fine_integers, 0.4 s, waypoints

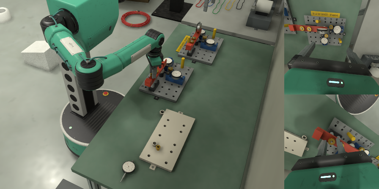R 503 -57 130, 0 0 -100, -73 68 0, 32. L 551 502 272, 0 0 -100, 0 100 0, 110. Base. Camera 1019 -975 1028, -38 60 -71, 85 53 0
50299,-5718,13028,12505,-28791,6,3192,55097,50228,27213,16,-31396,5,11000,0,0,0

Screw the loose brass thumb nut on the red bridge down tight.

50312,-5720,12454,13373,-28383,14,3192,55117,50208,27247,15,-31396,8,11000,20,8,2
